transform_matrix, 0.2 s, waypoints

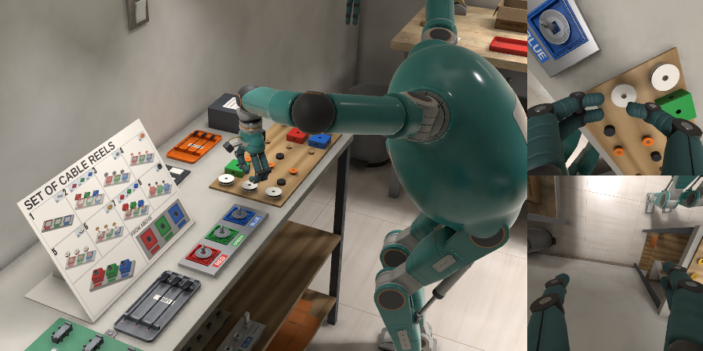R 334 -508 274, 0 0 -100, 0 100 0, 126, tips 0 -75 146, 12 74 147, -12 74 147. L 489 258 58, 0 0 -100, 74 -67 0, 27, tips 0 22 129, 12 -21 130, -12 -21 130. Base. Camera 58 1808 1058, 21 -82 -53, -97 -25 0
right matrix: -1.000 0.001 0.000 0.334 0.001 1.000 -0.001 -0.508 0.000 -0.001 -1.000 0.274; gripper: 0.126; thumb: 0.000 -0.075 0.146; index: 0.012 0.074 0.147; middle: -0.012 0.074 0.147
left matrix: 0.668 0.744 0.002 0.489 0.744 -0.668 -0.001 0.258 0.001 0.002 -1.000 0.058; gripper: 0.027; thumb: 0.000 0.022 0.129; index: 0.012 -0.021 0.130; middle: -0.012 -0.021 0.130
base: 0.000 0.000 0.000

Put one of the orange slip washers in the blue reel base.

right matrix: -1.000 0.001 0.000 0.334 0.001 1.000 -0.001 -0.508 0.000 -0.001 -1.000 0.275
left matrix: 0.668 0.744 0.001 0.482 0.744 -0.668 -0.005 0.202 -0.003 0.004 -1.000 0.059; middle: -0.012 -0.022 0.130
